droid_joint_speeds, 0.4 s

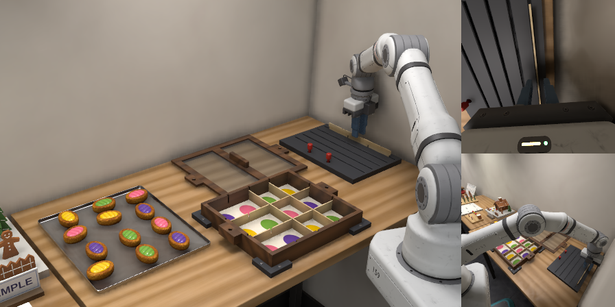R joints 103 62 57 -3 60 -33, -118 -699 51, -5 -2 -100, -93 -36 6, 22. Torso joints 540. Base. Camera 763 860 869, -25 -85 -46, -96 28 1

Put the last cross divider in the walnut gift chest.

[0.00, 0.06, 0.01, 0.00, -0.07, 0.00, 0.80, 0.000, 0.000, 0.000, 0.000]
